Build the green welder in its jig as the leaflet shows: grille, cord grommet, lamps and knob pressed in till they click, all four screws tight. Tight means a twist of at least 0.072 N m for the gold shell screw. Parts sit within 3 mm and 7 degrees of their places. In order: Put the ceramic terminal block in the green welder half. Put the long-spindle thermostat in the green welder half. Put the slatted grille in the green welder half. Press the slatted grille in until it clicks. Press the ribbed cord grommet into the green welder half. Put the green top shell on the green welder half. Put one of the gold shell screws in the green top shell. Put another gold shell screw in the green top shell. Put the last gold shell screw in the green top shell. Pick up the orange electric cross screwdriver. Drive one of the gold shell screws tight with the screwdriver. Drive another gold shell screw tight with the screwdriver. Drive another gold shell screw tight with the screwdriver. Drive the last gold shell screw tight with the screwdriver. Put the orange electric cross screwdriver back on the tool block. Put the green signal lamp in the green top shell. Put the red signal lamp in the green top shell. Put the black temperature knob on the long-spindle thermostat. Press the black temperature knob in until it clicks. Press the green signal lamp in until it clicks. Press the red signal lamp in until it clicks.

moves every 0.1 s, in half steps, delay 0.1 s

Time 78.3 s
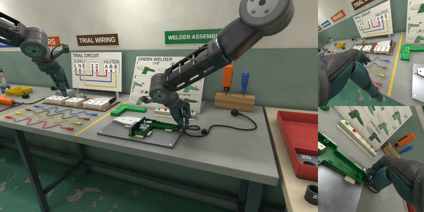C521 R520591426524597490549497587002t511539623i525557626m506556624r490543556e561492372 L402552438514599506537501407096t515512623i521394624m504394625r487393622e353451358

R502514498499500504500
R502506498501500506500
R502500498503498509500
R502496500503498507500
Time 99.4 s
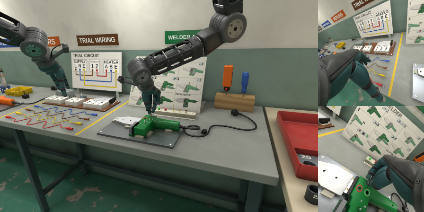C521 R487581446499600500538500593002t515540624i524556625m506557625r490541561e560498436 L402551439514599506537501407096t515512623i521394624m504394625r487393622e353451358

R498514500
hold
hold
hold
Rm500499500
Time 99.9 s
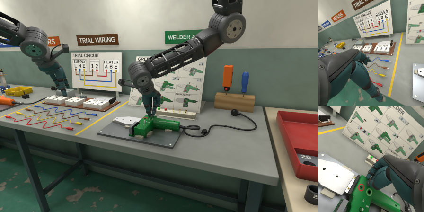C521 R487584446499600500538500593002t515540624i524556625m506557625r490541561e559498436 L402551439514599506537501407096t515512623i521394624m504394625r487393622e353451358

Rt500501500
Rt500499500i500501500m500501500
Rt500497500i500504500m500504500
Rt500496500i500504500m500504500
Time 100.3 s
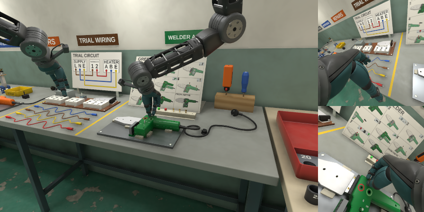C521 R487584446499600500538500593002t515539624i524556625m506557625r490541561e559498436 L402551439514599506537501407096t515512623i521394624m504394625r487393622e353451358

Rt500496500
Rt500496500r500499502
Rr500499504
R500498500t500498500
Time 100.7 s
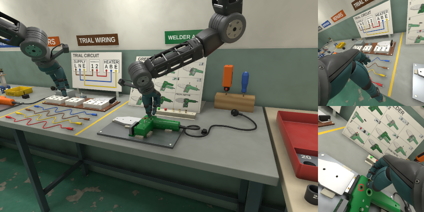C521 R487584446499600500538500593011t515535624i524560625m506561625r490541562e559498436 L402551439514599506537501407096t515512623i521394624m504394625r487393622e353451358

R500490500i500501500
R500480500r500500501e504496511
R500478500r500500501
R500482500
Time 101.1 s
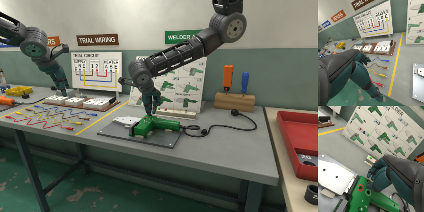C521 R487582446499600500538501593013t515533624i524561625m506561625r490540565e560498436 L402551438514599506537501407096t515512623i521394624m504394625r487393622e353451358

hold
hold
R500500500
hold
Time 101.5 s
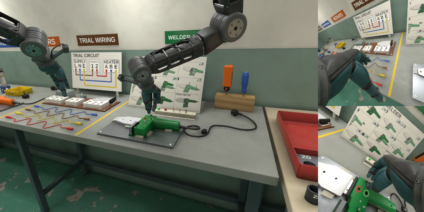C521 R487579446499600500538500593013t515533624i524561625m506561625r490540566e561498437 L402551439514599506537501407096t515512623i521394624m504394625r487393622e353451358

R502496500t500498500i500501500m500501500
R513484506
R530474515
R554472529500500498500
R575476540502500498500e569466523
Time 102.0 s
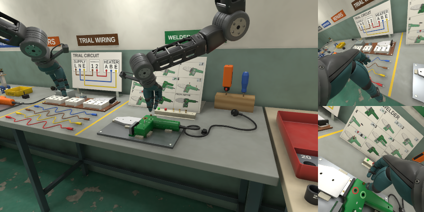C521 R490576447499600500538501593016t515531624i524562625m506562625r490540566e565496438 L402551439514599506537501407096t515512623i521394624m504394625r487393622e353451358

R588486546502500498500e577458524
R594496549e578454516
R596506547500500498500e573454509
R594516549e564456506
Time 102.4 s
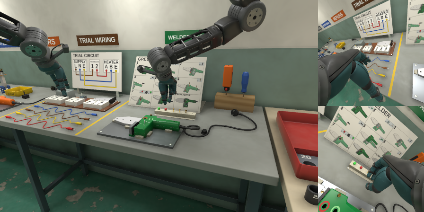C521 R507573456500600501538499593016t515531624i524562625m506562625r490540566e580488442 L402551439514599506537501407096t515512623i521394624m504394625r487393622e353451358

R582528543502500498500e546464503
R568538535
R543540523
R524536514
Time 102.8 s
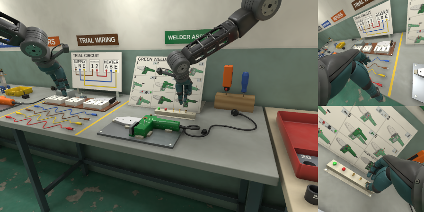C521 R525578465501600502538498593016t515531624i524562625m506562625r490540566e591480443 L402551439514599506537501407096t515512623i521394624m504394625r487393622e353451358

R507522505
hold
hold
hold
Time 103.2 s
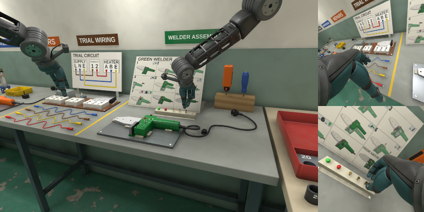C521 R528583467501600502538498593016t515531624i524562625m506562625r490540566e590481442 L402551439514599506537501407096t515512623i521394624m504394625r487393622e353451358

R500510500500500498500
R500522500
R500526500
R500522500
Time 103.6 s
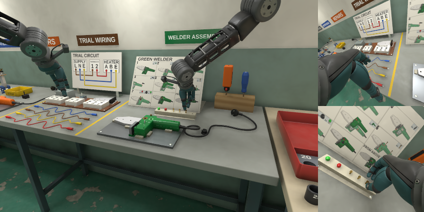C521 R528586467502600502538497593016t515531624i524562625m506562625r490540566e589482442 L402551439513599506537501407096t515512623i521394624m504394625r487393622e353451358

R502516502
R500510502
hold
hold
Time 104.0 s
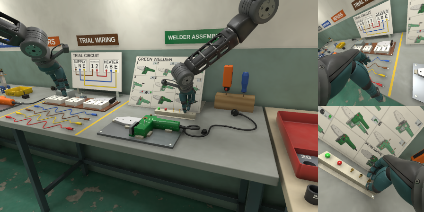C521 R528589467502600502538497593016t515531624i524562625m506562625r490540566e588484441 L402551439514599506537501407096t515512623i521394624m504394625r487393622e353451358

R500500500
hold
Rt500504500i500497500m500496500
hold
Rt500504500m500496500
Rt500504500i500497500m500497500
hold
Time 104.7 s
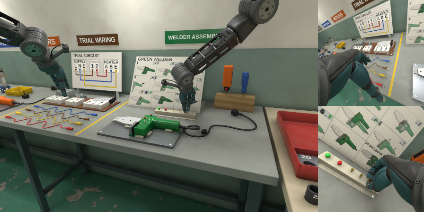C521 R528589467502600502538497593009t515535624i524559625m506558625r490540566e587484441 L402551439514599506537501407096t515512623i521394624m504394625r487393622e353451358

Rt500499500i500501500m501500500
Rt500503499i499500500m500498499r500500499
Rt500501500i500498500m500499500r500500501
Rt500503499i500499500r500500499
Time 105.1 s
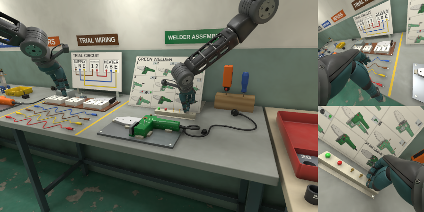C521 R528589467502600502538497593006t515537624i524558625m507556625r490540566e587484441 L402551439514599506537501407096t515512623i521394624m504394625r487393622e353451358

Rm500499500r500500498
R500498500i499500500r500500497
R500486500r500500497
R500472500i500499500r500501498e513488508
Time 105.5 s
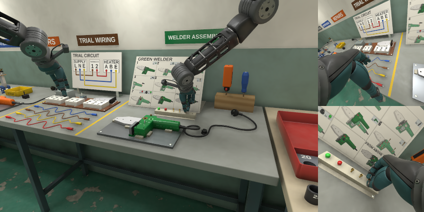C521 R528589467502600502538497593003t515539623i524558625m506555625r490540564e588484441 L402551439514599506537501407096t515512623i521394624m504394625r487393622e353451358

R499460496r500501498e517484509
R496454489e518484503
R485448465500500500500e515490494
R476444442t500501500e508500489
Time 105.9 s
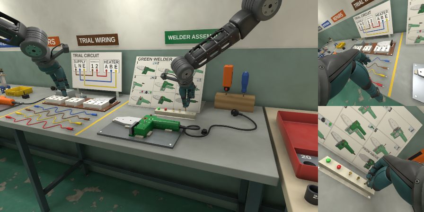C521 R528581466502600502538497593002t515539623i524558625m506555625r490541561e591481442 L402551439514599506537501407096t515512623i521394624m504394625r487393622e353451358

R466452420502500500500e497512481
R459462411e484524475
R456476404502500500500e474534470
R458488405e467540467
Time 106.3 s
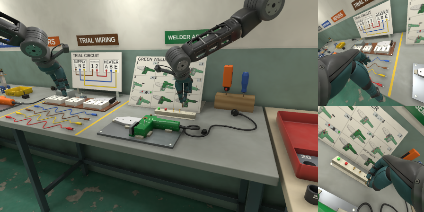C521 R521571451501600503538496593003t515539623i524558625m506555625r490541561e590483439 L402551439514599506537501407096t515512623i521394624m504394625r487393622e353451358

R461506411e461540466
R465522424502500500500e458536467
R477534452
R489536476
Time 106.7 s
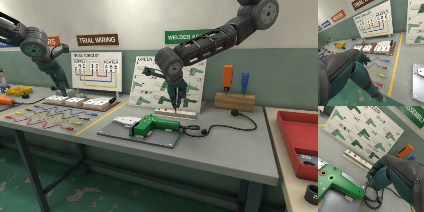C521 R513572433501600504538495592003t515539623i524558625m506555625r490541561e582491432 L402551439513599506537501407096t515512623i521394624m504394625r487393622e353451359

R499524496
hold
hold
R502500500
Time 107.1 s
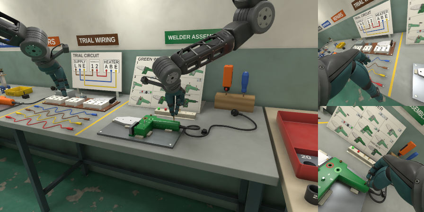C521 R511577430501600505538495592003t515539623i524558625m506555625r490541561e579493429 L402551439514599506537501407096t515512623i521394624m504394625r487393622e353451358

hold
hold
R502504500502500502500
R502506498
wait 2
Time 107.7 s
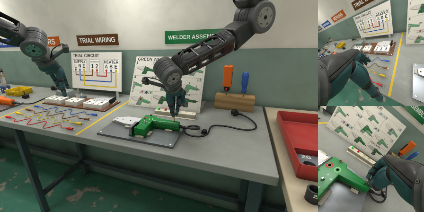C521 R512577430500600505538495592003t515539623i524558625m506555625r490541561e580493429 L402551439514599506537501407096t515512623i521394624m504394625r487393622e353451358

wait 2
R500500502
R500502502i499499499
R500506502
R500508500
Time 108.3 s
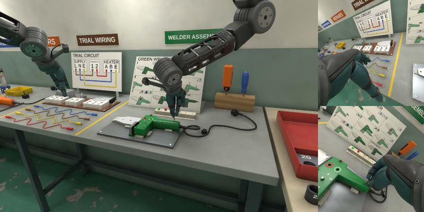C521 R512578430500600506538495592002t515539623i523557625m506555625r490541561e580493429 L402551439514599506537501407096t515512623i521394624m504394625r487393622e353451358

Ri500499500
hold
hold
R500496500t500503500i500498500m500499500
R500492500r500500499
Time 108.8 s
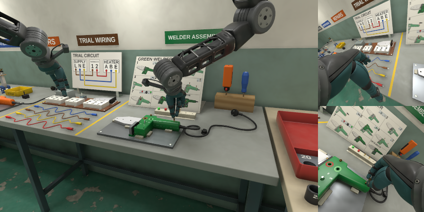C521 R512579430500600505538495592002t515539623i523557625m506555625r490541561e579493429 L402551439514599506537501407096t515512623i521394624m504394625r487393622e353451358

Rt500503499
Rt500504499i500497499m500498499r500500499
Rt500503499
hold
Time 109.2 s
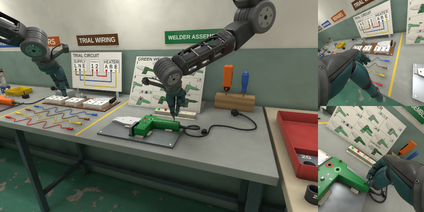C521 R512578430500600505538495592001t515540624i524557625m507555625r490541560e580493429 L402551439514599506537501407096t515512623i521394624m504394625r487393622e353451358

hold
R500500498
R501502496
hold
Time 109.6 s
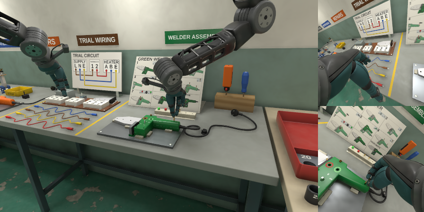C521 R512578430500600506538495592001t515539624i524556625m507554625r490541560e580493429 L402551439514599506537501407096t515512623i521394624m504394625r487393622e353451358

R500502498
hold
hold
R500500500498500500500
R500502500
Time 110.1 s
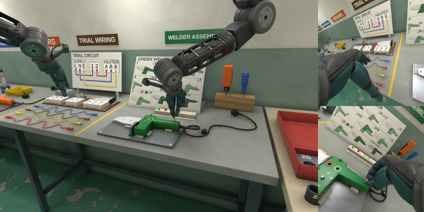C521 R512578429500600506538495592001t515539624i524556625m507554625r490541560e580493429 L402551439514599506537501407096t515512623i521394624m504394625r487393622e353451358

R500504502
R500508500
hold
hold
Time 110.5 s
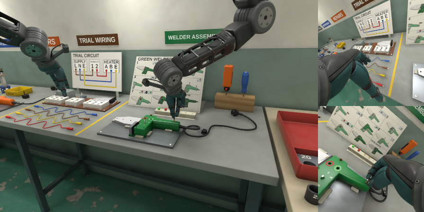C521 R512579429500600505538496592001t515539624i524556625m507554625r490541560e579493429 L402551439514599506537501407096t515512623i521394624m504394625r487393622e353451358

hold
R500510502496500497500
R500518502494500497500
R498520502e491504507
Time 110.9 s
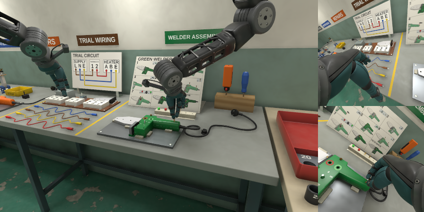C521 R512579429500600504538496592001t515539624i524556625m507554625r490541560e579493428 L402551439514599506537501407096t515512623i521394624m504394625r487393622e353451358

R498518500
R500512502
Rt501503499m500499500
hold
